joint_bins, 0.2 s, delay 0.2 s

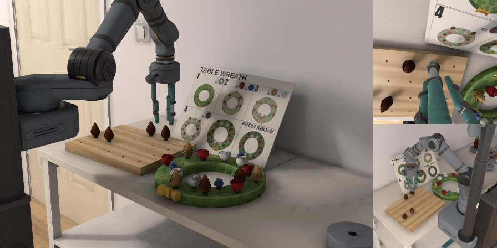R joints 42 -61 45 90 -15 53 -50, 571 29 108, 0 -1 -100, 82 -57 0, 45. Torso joints 785. Camera -645 -1271 649, 68 67 -30, 70 -71 1

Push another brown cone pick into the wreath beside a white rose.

130 126 131 130 131 121 130 90 128
